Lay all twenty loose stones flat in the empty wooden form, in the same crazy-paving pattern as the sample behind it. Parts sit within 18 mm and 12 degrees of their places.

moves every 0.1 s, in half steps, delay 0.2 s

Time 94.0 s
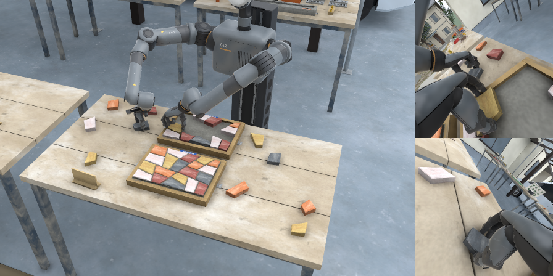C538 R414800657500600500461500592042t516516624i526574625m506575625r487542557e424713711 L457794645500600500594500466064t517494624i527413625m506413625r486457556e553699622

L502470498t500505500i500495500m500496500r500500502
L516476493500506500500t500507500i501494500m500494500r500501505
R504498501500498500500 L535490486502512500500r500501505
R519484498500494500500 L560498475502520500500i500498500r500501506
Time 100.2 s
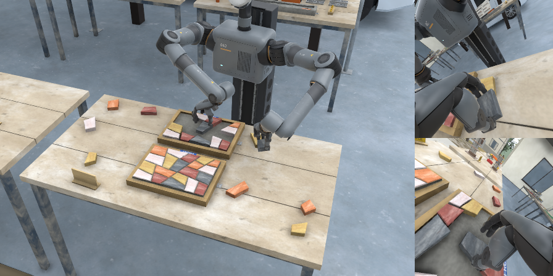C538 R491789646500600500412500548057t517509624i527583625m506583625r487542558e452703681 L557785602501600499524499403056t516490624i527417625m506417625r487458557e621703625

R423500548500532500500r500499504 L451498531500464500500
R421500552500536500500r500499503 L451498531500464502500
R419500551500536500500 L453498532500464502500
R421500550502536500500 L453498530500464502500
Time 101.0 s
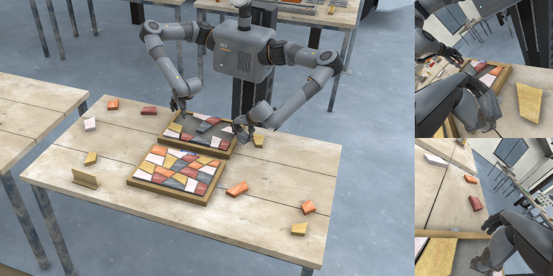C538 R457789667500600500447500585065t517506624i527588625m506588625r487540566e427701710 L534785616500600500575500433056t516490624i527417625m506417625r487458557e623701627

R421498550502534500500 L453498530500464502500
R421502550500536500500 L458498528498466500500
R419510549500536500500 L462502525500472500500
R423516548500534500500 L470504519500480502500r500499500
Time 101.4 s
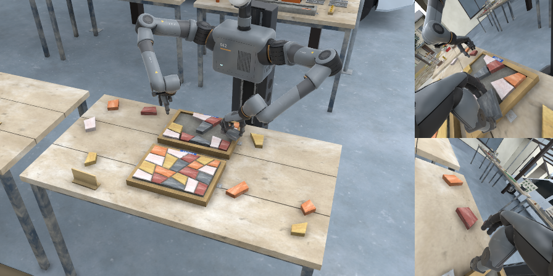C538 R439789678500600500471500596065t517506624i527588625m506588625r487540566e421700727 L524785623500600500590500456056t516490624i527417625m506417625r487458557e620699626

R437520539500528502500 L482504511500486500500
R453520530502520502500 L493502507500494500500
R470512517502512500500 L500502502t502483499
R486506508500506500500
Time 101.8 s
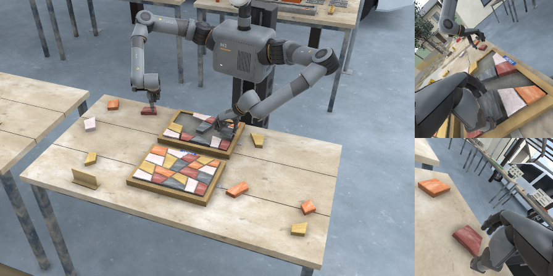C538 R424792688500600500495500600065t517506624i527588625m506588625r487540566e420702737 L518785627500600500595500469056t516490624i527417625m506417625r486457557e617698624

R495502503
hold
L500500500500498500500
hold
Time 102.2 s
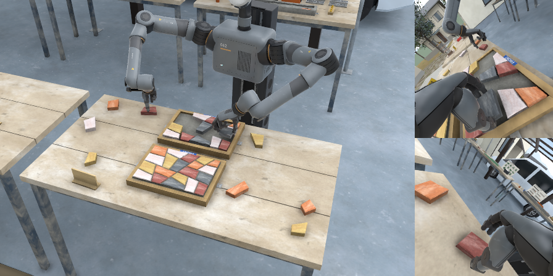C538 R421794690500600500499500600065t517506624i527588625m506588625r487540566e419703738 L518786627500600500595500469056t517490624i527417625m506417625r486457557e617698624

hold
hold
R500512500t500505500i500496500m500495500 L500504502500502500500
R500524500500502500500 L500512502
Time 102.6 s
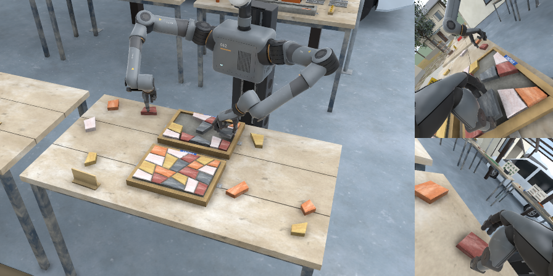C538 R421794690500600500499500600065t517506624i527588625m506588625r487540566e419703738 L518786627500600500595500470056t517490624i527417625m506417625r486457557e617698624

R500526500i500496500m500495500e501502486 L500514500
R500520500t500504500i500496500m500495500e500502488 L500514500e493500497
R500512500t500504500i500496500m500494500 L502516502
R500508500t500504500i500496500m500494500 L502520502
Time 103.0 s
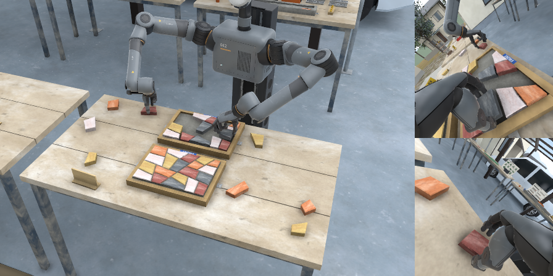C538 R421798689500600500500500600056t517510624i527584625m506583625r487540566e419703736 L518789627500600500595500469056t517490624i527417625m506417625r486457557e617699624

R500504500t500504500i500495500m500494500 L502522500
R500502500t500504500i500495500m500500499 L502516498
Rt500499500i499494500 L505510497
Rt499500500i500499500m500498500 L504504499
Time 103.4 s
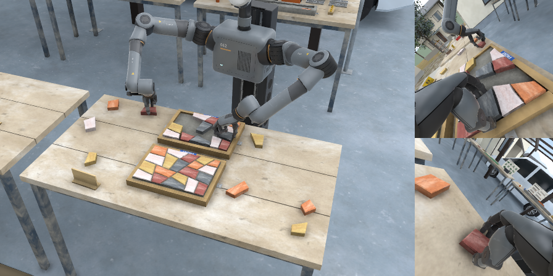C538 R421800689500600500500500600046t517515624i526577625m506577625r487540566e419704735 L518793627500600500595500469056t517490624i527417625m506417625r486457557e615701622

Rt500506499i500497499m500495499r500500499
Rt501514498i500495499m500492499r500500497 L502500500
Rt501517498i499493499m500492498
Rt501516498r500500497
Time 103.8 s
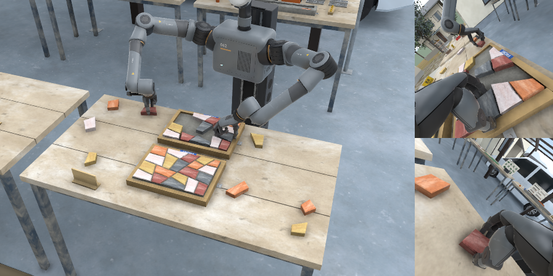C538 R421800689500600500500500600044t517515623i526576625m506576624r487540565e419704735 L519794627500600500595500469056t517490624i527417625m506417625r486457557e615701622

Rt501517498i499492499m500491498r500500497
Rr500500497
R502498498r500500497 L500500500t501488499i500506500m500506499
R514484491500502500500 Lt500496500i500502500m500502500
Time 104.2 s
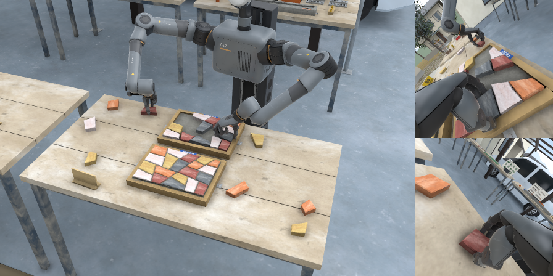C538 R421800690500600500500500600043t517516624i526576625m506575625r487540561e419704735 L519794626500600500595500469056t517490624i527417625m506417625r486457557e616701622

R530466479500504500500r500501497 L500498500t500501500i500499500m500499500
R554452466500508500500 L502494500t500501500i500499500m500498500
R570446454500512500500 L502490500t500501500i500498500m500498500
R579450448500514500500r500501499 L500478500t500502500i500498500m500498500
